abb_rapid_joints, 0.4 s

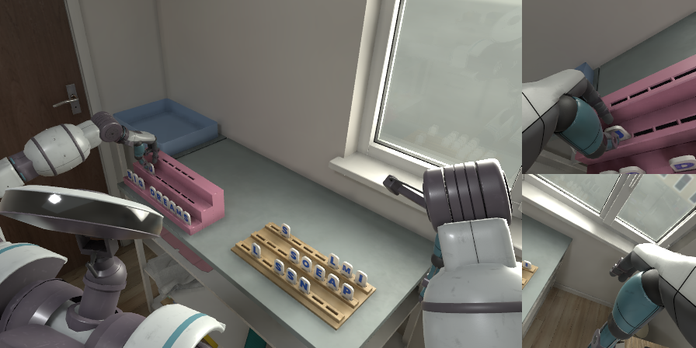R joints 111 107 -21 119 95 -108 43, 379 -579 1248, 1 0 -100, 87 -50 1, 119, tips 21 -14 152, 30 130 154, 6 130 155. L joints 118 69 -71 94 74 -58 18, 852 465 947, 14 -1 -99, -98 14 -14, 7, tips 22 -39 153, 24 -79 155, 9 -54 88. Torso joints 281. Camera -183 -473 1738, 77 34 -53, 41 -91 1
T_ROB_R: MoveAbsJ [110.5,107.3,-20.5,119.0,95.3,-107.8,42.5], vmax, fine, tool0;
T_ROB_R: g_MoveTo 119.0;
T_ROB_R: Set_thumb [21.4,-13.6,151.9];
T_ROB_R: Set_index [29.9,129.6,153.6];
T_ROB_R: Set_middle [5.8,130.3,154.5];
T_ROB_L: MoveAbsJ [117.6,69.2,-71.3,93.9,73.8,-57.9,18.4], vmax, fine, tool0;
T_ROB_L: g_MoveTo 7.1;
T_ROB_L: Set_thumb [21.6,-38.6,152.8];
T_ROB_L: Set_index [24.1,-78.5,154.9];
T_ROB_L: Set_middle [8.9,-53.6,88.4];
Set_torso [281.1];

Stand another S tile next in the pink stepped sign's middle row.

T_ROB_R: MoveAbsJ [110.4,107.2,-20.3,118.8,95.2,-108.0,42.5], vmax, fine, tool0;
T_ROB_R: Set_thumb [21.2,-13.5,151.9];
T_ROB_R: Set_index [30.0,129.5,153.6];
T_ROB_R: Set_middle [5.7,130.2,154.5];
T_ROB_L: MoveAbsJ [121.8,66.2,-71.2,97.8,71.6,-63.8,25.0], vmax, fine, tool0;
T_ROB_L: g_MoveTo 8.2;
T_ROB_L: Set_thumb [22.1,-38.5,153.3];
T_ROB_L: Set_index [23.0,-78.2,155.0];
T_ROB_L: Set_middle [8.9,-54.6,92.6];
Set_torso [279.9];
